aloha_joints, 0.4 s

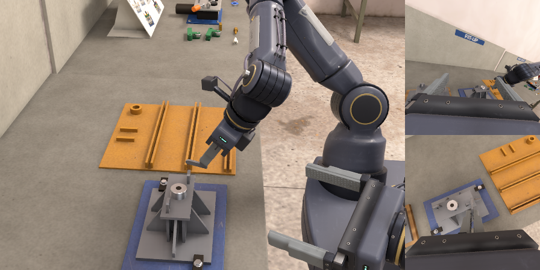R joints -1 42 63 114 -76 85 -67, 397 -19 157, 47 -17 -87, -33 -95 1, 5. L joints 38 -32 -31 134 61 83 73, 262 310 323, 88 -47 -7, -44 -86 26, 110. Torso joints 505. Base. Camera 356 801 736, 5 -84 -54, -100 -7 2
[0.670, -0.557, -0.548, 2.342, 1.073, 1.456, 1.267, 1.00, -0.023, 0.738, 1.091, 1.997, -1.329, 1.488, -1.164, 0.04, 0.505, 0.000, 0.000, 0.000]

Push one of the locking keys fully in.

[0.670, -0.557, -0.548, 2.342, 1.073, 1.457, 1.266, 1.00, -0.160, 0.906, 1.059, 1.871, -1.456, 1.423, -1.351, 0.00, 0.505, 0.000, 0.000, 0.000]
